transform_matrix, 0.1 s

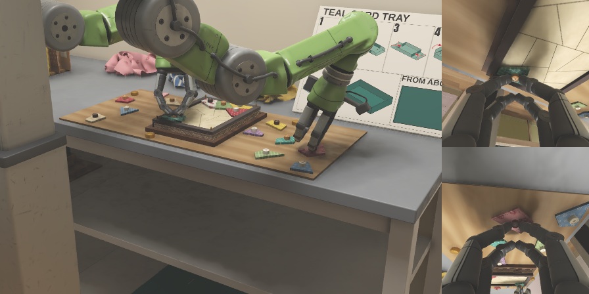R 485 -280 33, -4 34 -94, -99 -12 0, 10, tips 18 -13 147, 18 13 147, -18 7 146, -18 -7 146. L 418 33 62, -29 -17 -94, 52 -86 -1, 11, tips 19 13 146, 18 -14 147, -18 -7 147, -18 6 147. Base. Camera -603 -762 476, 78 51 -37, 55 -84 0
right matrix: 0.117 -0.992 -0.042 0.485 -0.932 -0.125 0.341 -0.280 -0.343 -0.001 -0.939 0.033; gripper: 0.010; thumb: 0.018 -0.013 0.147; index: 0.018 0.013 0.147; middle: -0.018 0.007 0.146; ring: -0.018 -0.007 0.146
left matrix: 0.805 0.518 -0.288 0.418 0.491 -0.855 -0.167 0.033 -0.333 -0.007 -0.943 0.062; gripper: 0.011; thumb: 0.019 0.013 0.146; index: 0.018 -0.014 0.147; middle: -0.018 -0.007 0.147; ring: -0.018 0.006 0.147
base: 0.000 0.000 0.000

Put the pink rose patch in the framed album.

right matrix: 0.118 -0.992 -0.042 0.485 -0.931 -0.126 0.342 -0.280 -0.344 -0.002 -0.939 0.033; gripper: 0.000; thumb: 0.019 -0.010 0.145; index: 0.018 0.008 0.145; middle: -0.018 0.005 0.145; ring: -0.018 -0.006 0.145
left matrix: 0.805 0.518 -0.288 0.417 0.491 -0.855 -0.166 0.034 -0.332 -0.007 -0.943 0.060; gripper: 0.000; thumb: 0.019 0.011 0.146; index: 0.018 -0.011 0.146; middle: -0.018 -0.004 0.145; ring: -0.018 0.004 0.146
